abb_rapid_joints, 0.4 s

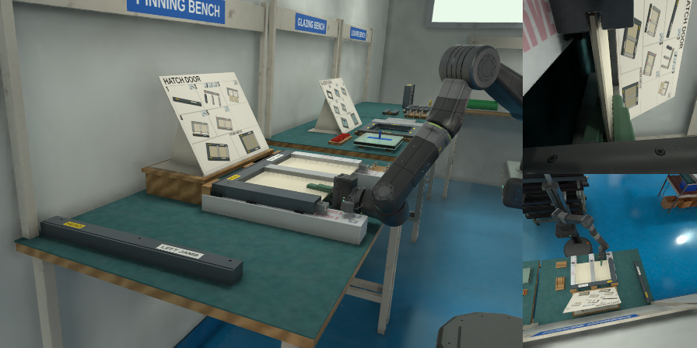R joints -53 81 57 69 -72 51, 647 415 843, 99 -16 0, 0 0 100, 6. Torso joints 483. Base. Camera 286 1485 1202, 42 -87 -28, -90 -44 4
MoveAbsJ [-53.0,80.5,56.6,69.0,-71.5,50.6], vmax, fine, tool0;
g_MoveTo 5.8;
Set_torso [483.1];
Set_base [0.0,0.0,0.0];

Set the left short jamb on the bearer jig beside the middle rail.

MoveAbsJ [-53.0,80.5,56.7,68.9,-71.6,50.7], vmax, fine, tool0;
g_MoveTo 21.8;
Set_base [0.2,-0.1,0.0];
